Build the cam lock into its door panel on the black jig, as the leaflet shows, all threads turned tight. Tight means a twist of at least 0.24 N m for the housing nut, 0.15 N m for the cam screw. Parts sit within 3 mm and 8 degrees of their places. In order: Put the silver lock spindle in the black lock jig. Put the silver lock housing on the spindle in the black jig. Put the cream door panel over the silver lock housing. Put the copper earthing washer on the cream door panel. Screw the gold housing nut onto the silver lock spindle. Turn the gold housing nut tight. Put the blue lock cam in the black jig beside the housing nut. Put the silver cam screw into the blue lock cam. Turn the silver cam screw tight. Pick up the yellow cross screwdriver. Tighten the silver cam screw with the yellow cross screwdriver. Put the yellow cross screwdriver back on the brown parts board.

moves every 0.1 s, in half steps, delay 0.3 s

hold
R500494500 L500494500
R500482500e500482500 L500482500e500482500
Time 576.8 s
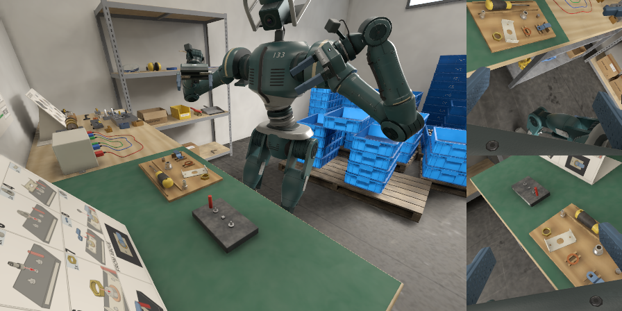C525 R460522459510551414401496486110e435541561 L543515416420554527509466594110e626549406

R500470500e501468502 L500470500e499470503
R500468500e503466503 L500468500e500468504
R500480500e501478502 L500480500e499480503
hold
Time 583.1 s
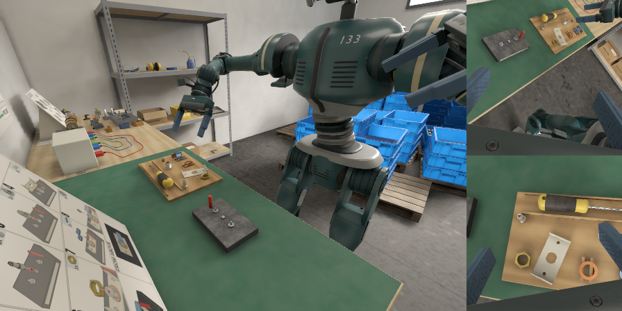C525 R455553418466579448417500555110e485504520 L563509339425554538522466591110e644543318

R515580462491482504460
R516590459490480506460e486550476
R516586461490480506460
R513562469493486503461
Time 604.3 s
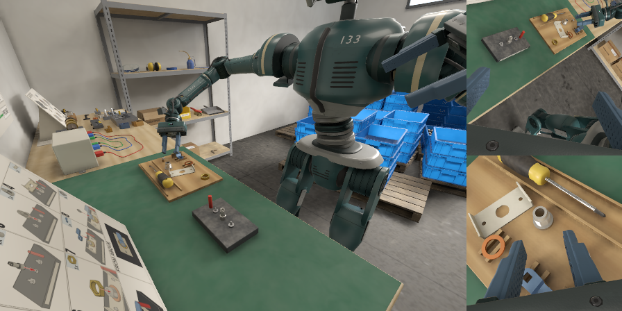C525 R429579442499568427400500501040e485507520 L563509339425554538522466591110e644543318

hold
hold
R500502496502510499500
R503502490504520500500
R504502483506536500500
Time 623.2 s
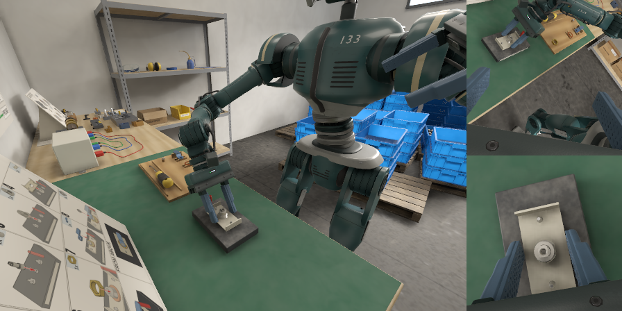C525 R488587352532585458421500439045e472540449 L563509339425554538522466591110e644543318

hold
R502504499
hold
R501490502
R498474501
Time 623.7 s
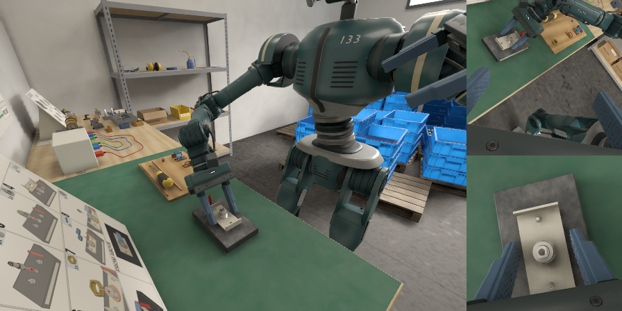C525 R488587351532585458421500439055e472541449 L563509339425554538522466591110e644543318

R493454509500504500492
R487438527499514498500
R476446553497526499500
R463470578497540499500
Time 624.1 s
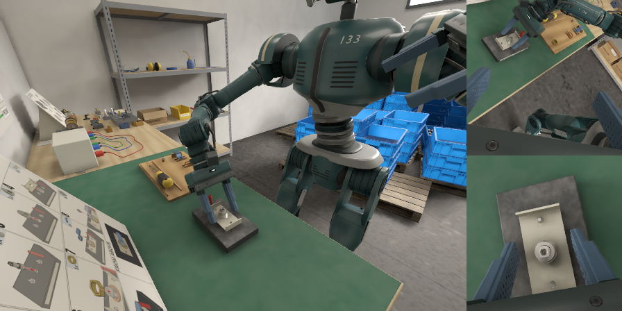C525 R488584352532585457420500439055e471539450 L563509339425554538522466591110e644543318

R455490596497546497500
R454494599495548498500
R455496601495550498500
R453498601495550498500
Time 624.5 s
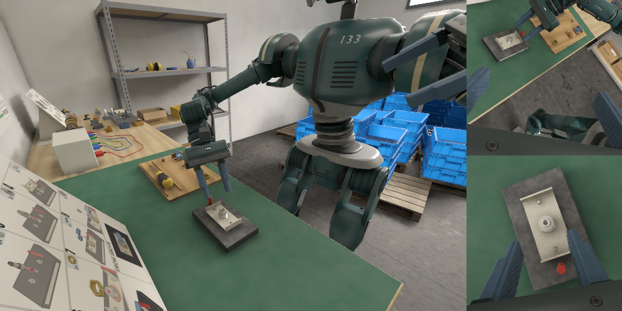C525 R483575362524584452411500455047e468536463 L563509339425554538522466591110e644543318

R451500602496548500500
R453502601496548500500
R454506603496550500500
R452510604496550500500
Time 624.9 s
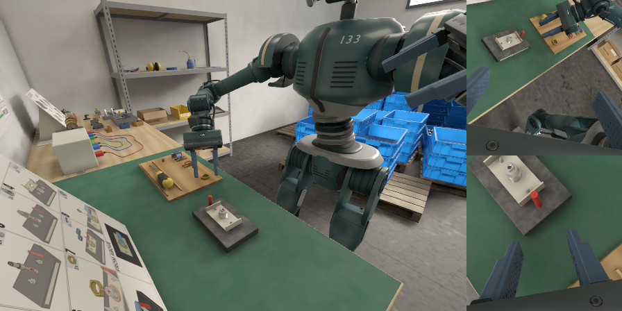C525 R473574384506582443401500489047e471531490 L563509339425554538522466591110e644543318

R452512604496548502500
R452512604496548502500
R456514602496548502500
R456514598498546501500
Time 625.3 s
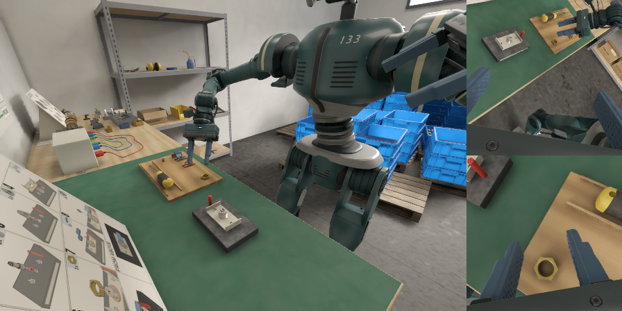C525 R462575409482579442404500529047e481515515 L563509339425554538522466591110e644543318

R464512582498538501500
R474508558498526501500
R487506531498516501500
R495502513
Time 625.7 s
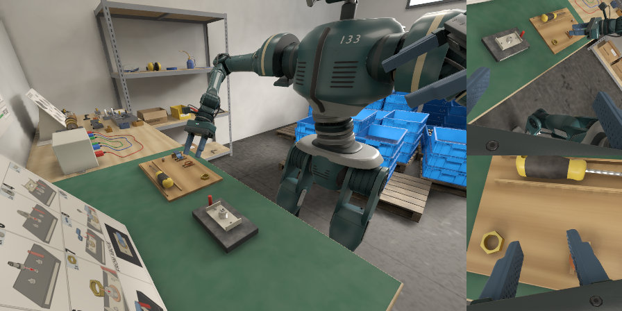C525 R454577427465578448417500556047e486502522 L563509339425554538522466591110e644543318

hold
hold
hold
R495510493
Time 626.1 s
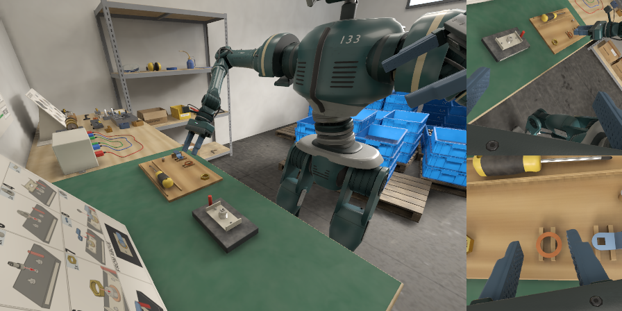C525 R450579436458577452425501566047e489497523 L563509339425554538522466591110e644543318

R491522489
R488534487
R490540491
R495534493
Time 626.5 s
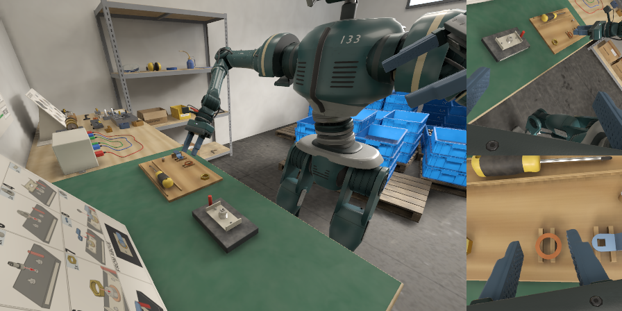C525 R450580435458577452425500566047e488498523 L563509339425554538522466591110e644543318

R499524498
R500512500
hold
R500500500
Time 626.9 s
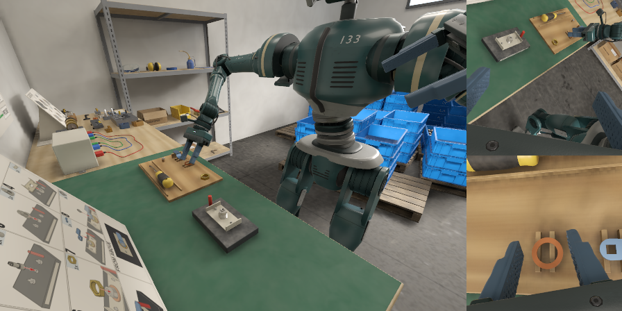C525 R448587433458577452425500566047e486505521 L563509339425554538522466591110e644543318

hold
R500500500501500502460
R500500500501500502460
R502500499500500500460
R500500500499500498462
hold
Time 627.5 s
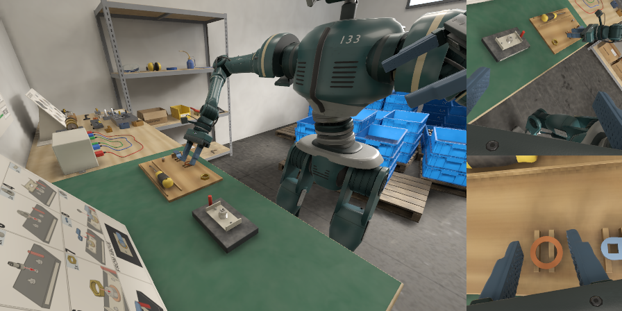C525 R448588433458577453425500566043e486506521 L563509339425554538522466591110e644543318

hold
R500498500
R500482500
R500462496
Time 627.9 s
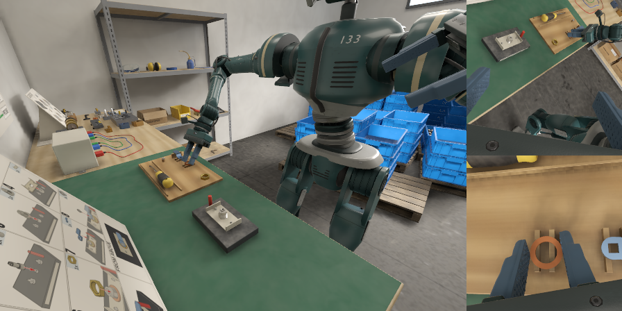C525 R448588433458577452425500566033e486506521 L563509339425554538522466591110e644543318

R509446479502494499500
R520440455502490499500
R532454426500482500500
R544476406498478501500
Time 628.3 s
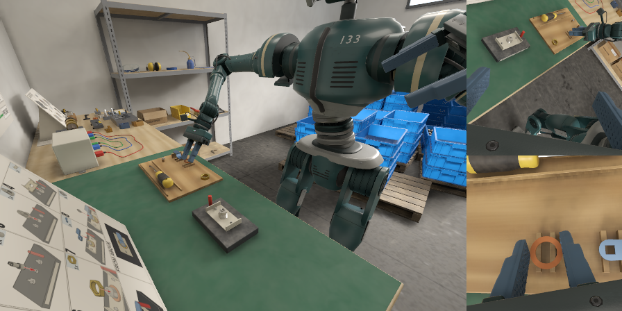C525 R448584433458577452425500566033e486504521 L563509339425554538522466591110e644543318

R548488396500474500500e462576451
R547490394500474500500
R547490394500474500500
R550494395498476501500
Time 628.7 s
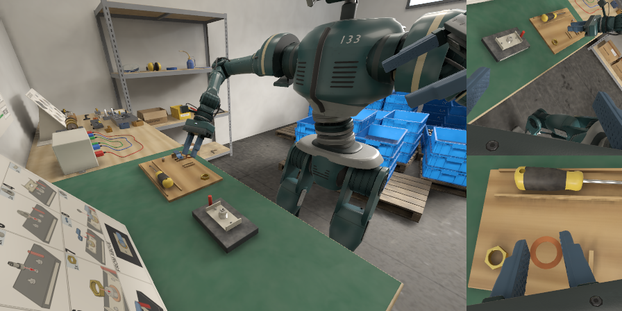C525 R455575419464578448418500557033e483511518 L563509339425554538522466591110e644543318

R550496395498474501500
R551500397500474500500
R551500397500474500500
R549502398500474500500e484536398
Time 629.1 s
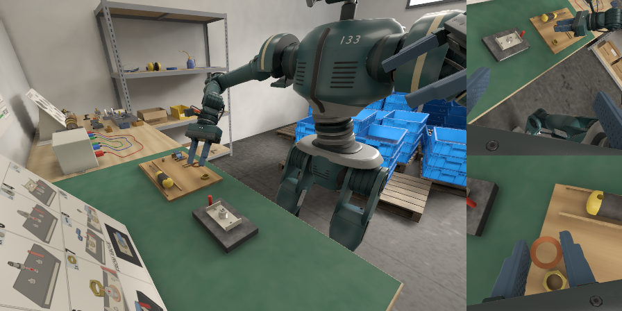C525 R466573394476577442408500538033e474530498 L563509339425554538522466591110e644543318

R549504398500474500500e490528396
R549506398500476500500e495522398
R549508404500476500500
R543510415498478501500
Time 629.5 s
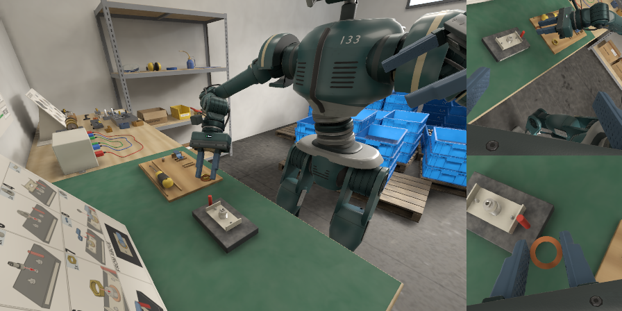C525 R475574374486578439403500522033e471538481 L563509339425554538522466592110e644543318

R529518445498486501500
R513524473500494500500
R504518494
hold
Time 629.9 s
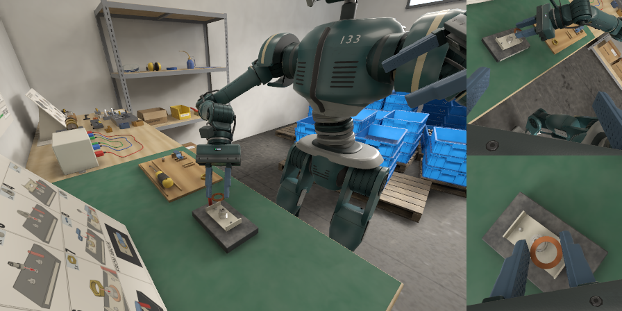C525 R485576354497578437400500505033e471542461 L563509339425554538522466591110e644543318

hold
R498500501
hold
R500508500
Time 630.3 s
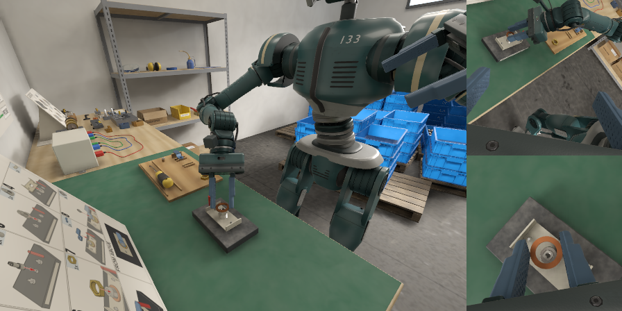C525 R487579351499578437400500502033e473543458 L563509339425554538522466591110e644543318

R501516502
R501520502
R499518503
R499512503
R499506503
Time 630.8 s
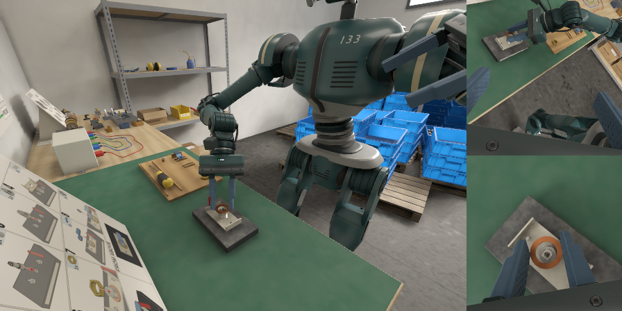C525 R487581351499578437400500502033e473544458 L563509339425554538522466591110e644543318

R498504501
R499504498
R501502497
R504502498
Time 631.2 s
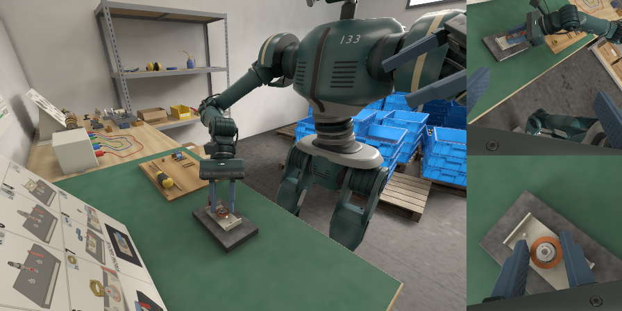C525 R487583351499578437400500502033e474545459 L563509339425554538522466591110e644543318

hold
R501502502
hold
R498502501
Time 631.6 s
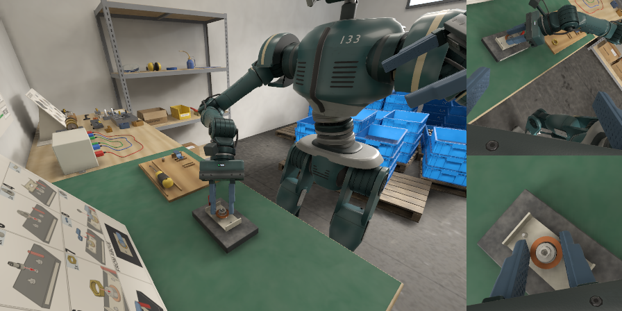C525 R487584351499578437400500503033e474545458 L563509339425554538522466591110e644543318

hold
R499502498
R500504500
R500506500
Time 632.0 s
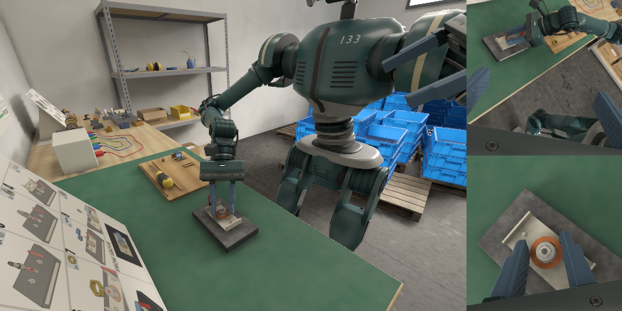C525 R487584351499578437400500502033e474545459 L563509339425554538522466591110e644543318

R501508502
R500508500
R500506500
hold
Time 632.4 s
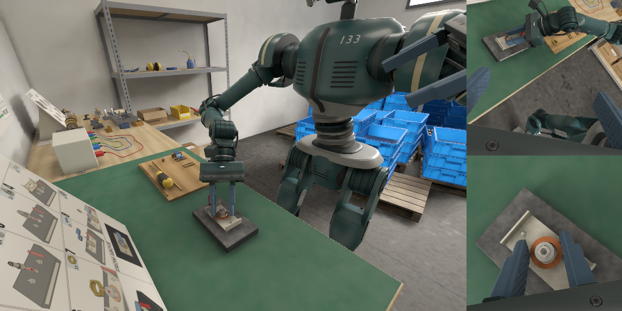C525 R487585351499578437400500502033e474546459 L563509339425554538522466591110e644543318

hold
R500502500500500500510
R500502500500500500509
hold
hold
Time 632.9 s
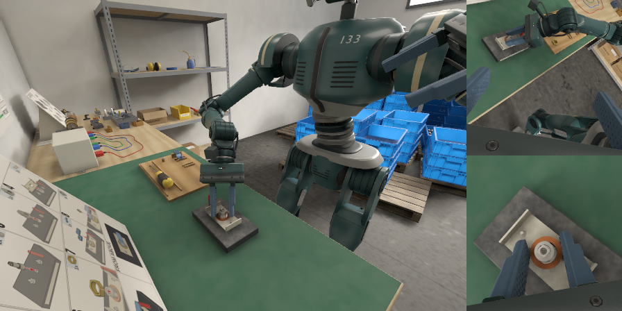C525 R487586351499578437400500503033e474546459 L563509339425554538522466591110e644543318

R502492499
R502474499
R495456513504492500500
R488446539513478501500
R481454568525462503500
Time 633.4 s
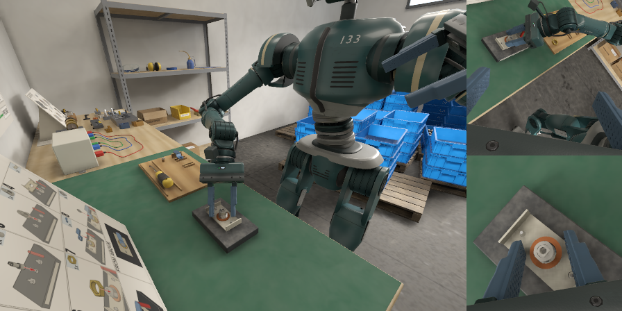C525 R487585351499578437400500503042e474545459 L563509339425554538522466591110e644543318

R475478597535446505500
R469496614538436508500
R462504619538432513500
R460510620535432518500
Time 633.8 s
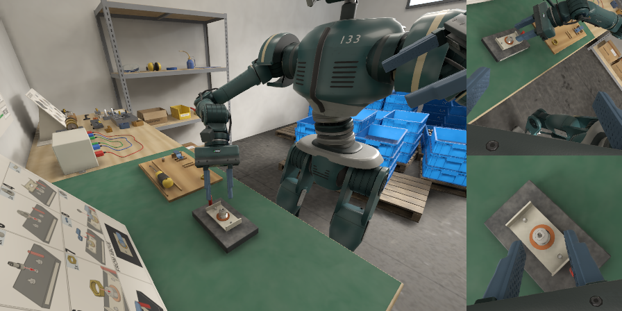C525 R485576359506583445401500488042e469537462 L563509339425554538522466591110e644543318

R458516619535434522500
R458520614531436524500
R459522605526440526500
R464520586518450523500
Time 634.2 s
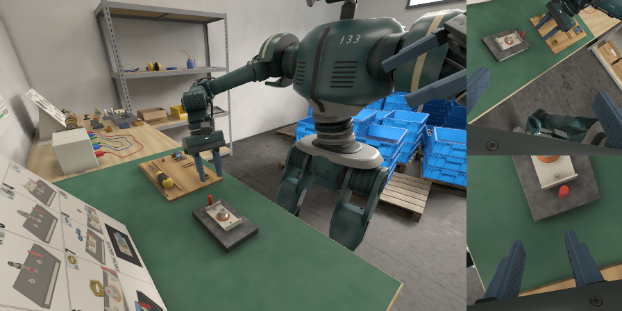C525 R477576386516596477421499439042e465525474 L563509339425554538522466591110e644543318

R475514560513464516500
R486508534508480510500
R495504513
hold
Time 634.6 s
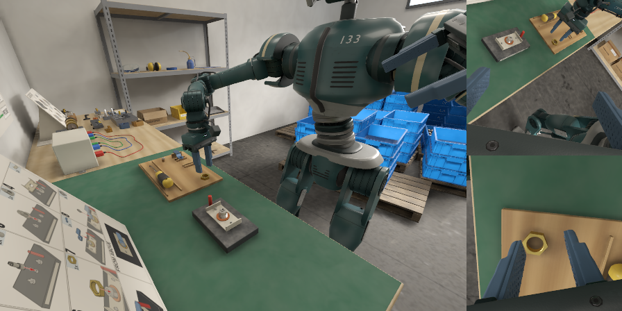C525 R470580405505600496448499414042e465522481 L563509339425554538522466591110e644543318

hold
R504512498
R506524498
R506534498
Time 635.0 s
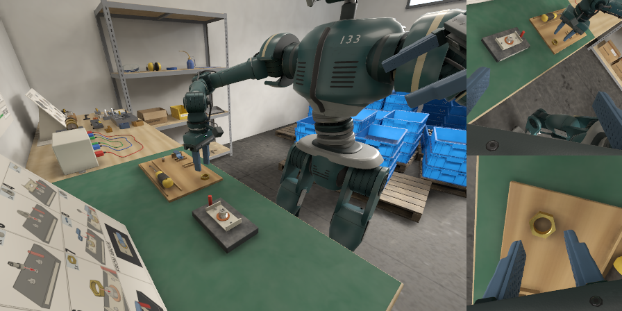C525 R468581409500600500456500410042e465521483 L563509339425554538522466591110e644543318

R506540498498502501500
R504536500
R504524498
R502512499
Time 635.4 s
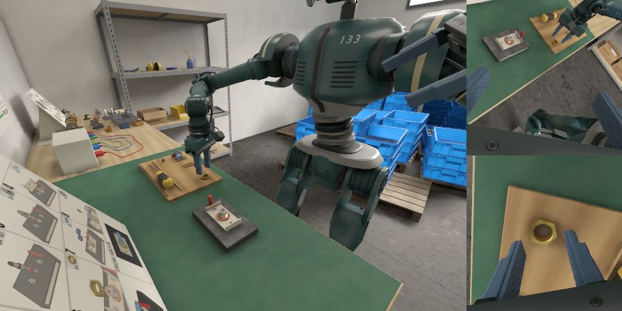C525 R469587409500600500456500410042e466524482 L563509339425554538522466591110e644543318

hold
hold
hold
R498498501
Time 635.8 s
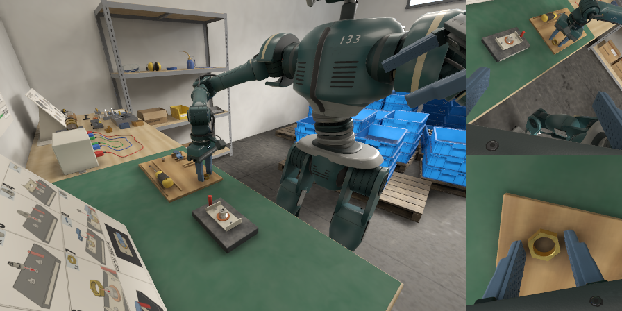C525 R469591409500600500455500411042e466525482 L563509339425554538522466591110e644543318

R498496501500500500460
R498498501500500500460
R500498500500500500463
R500500500
R499498498
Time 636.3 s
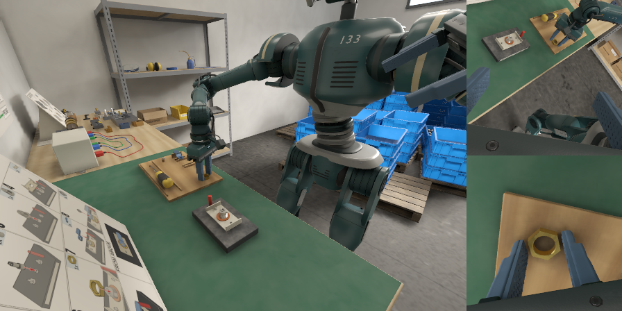C525 R469591409500600500455500411033e466525482 L563509339425554538522466591110e644543318

R500482500
R501462497500496500500
R504444483501482502500
R510436461502464499500
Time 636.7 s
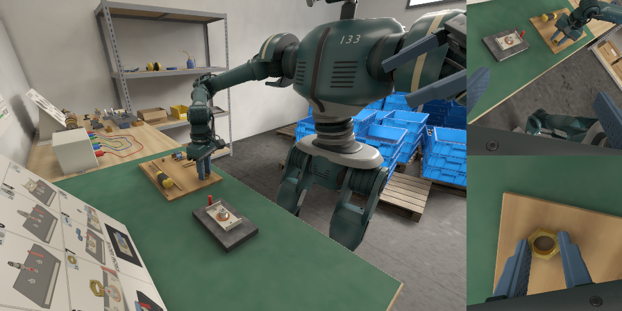C525 R469589409500600500455500411030e466525482 L563509339425554538522466591110e644543318

R519448430502436499500
R527470407502412499500
R531484396502402499500
R530488395502400499500
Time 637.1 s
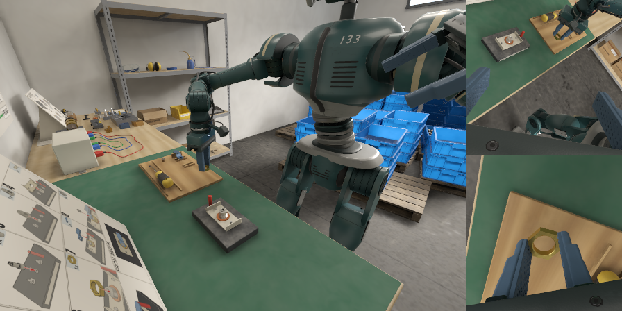C525 R471579403500600500473500404030e465522479 L563509339425554538522466591110e644543318

R530490393499398498500
R530496395499398498500
R532500394500398500500
R533502396502398499500
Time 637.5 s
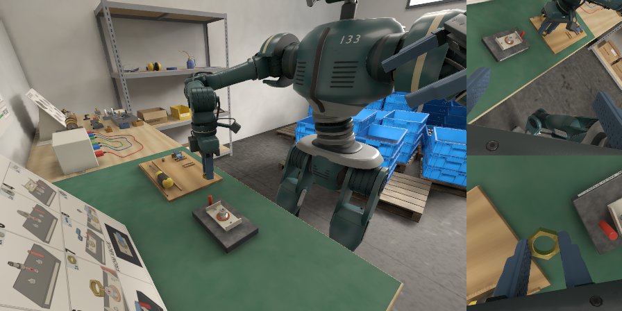C525 R477575381500600501543500410030e463521457 L563509339425554538522466591110e644543318

R531504401502404499500
R525510414500414500500
R516520444499444498500
R506526478500476500500
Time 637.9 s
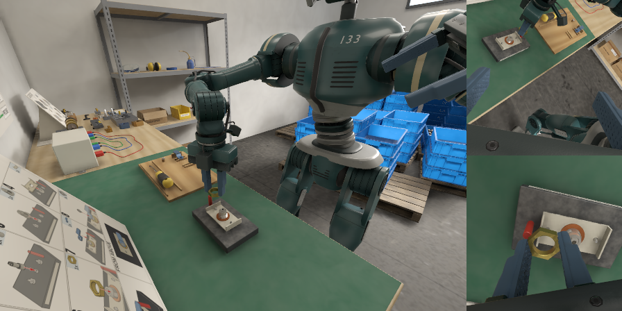C525 R484575359500600501593500463030e468519434 L563509339425554538522466591110e644543318

R501520497
R500508500
hold
hold
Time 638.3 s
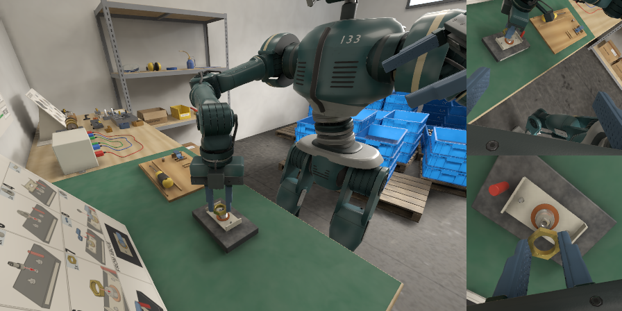C525 R487580349500600500600500496030e475519422 L563509339425554538522466591110e644543318

R504500516
R508500529
R506504526
R502508510499500498500
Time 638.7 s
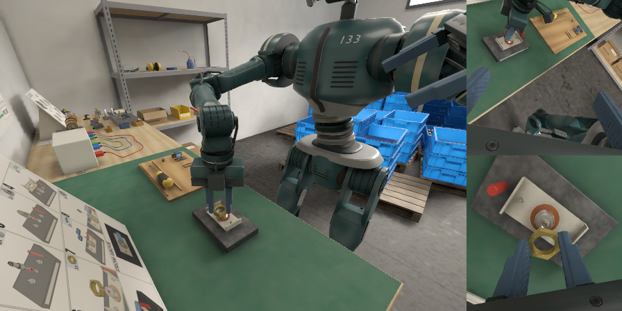C525 R487580350500600500600500496030e475520422 L563509339425554538522466591110e644543318

R500512500
R500512500
R501512502
R500510500
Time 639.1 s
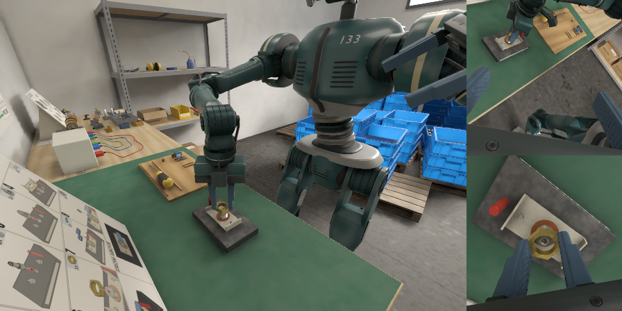C525 R488581353500600500600500496030e473520425 L563509339425554538522466591110e644543318

R499508498
hold
R500502500
R502502499
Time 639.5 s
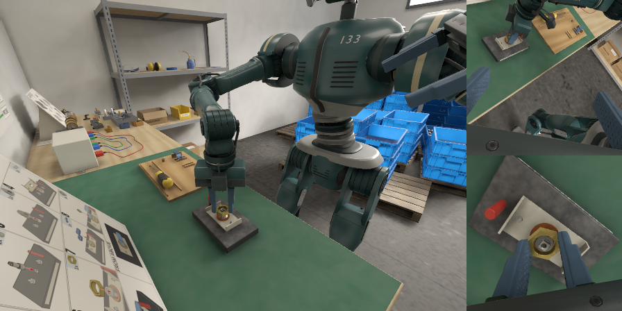C525 R488583353500600500600500496030e473522425 L563509339425554538522466591110e644543318

hold
R501502502
R501504502
R500506500
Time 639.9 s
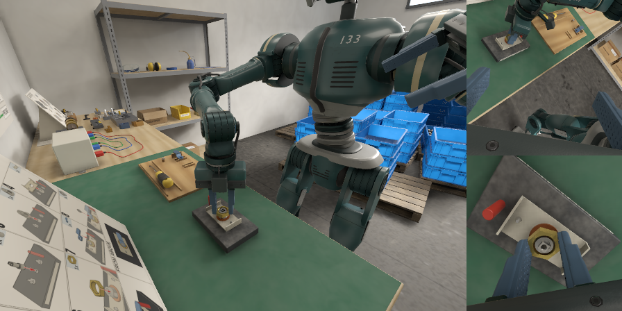C525 R488584353500600500600500495030e473522425 L563509339425554538522466591110e644543318

hold
hold
hold
R500506500501534502500
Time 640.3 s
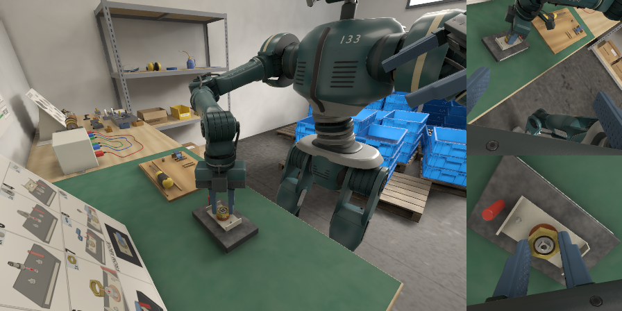C525 R488584353500600500600500495030e473522425 L563509339425554538522466591110e644543318

R500506500501570502500
R500506500498596501500
R500506500498608501500
R500506500498612501500
R500506500498614501500
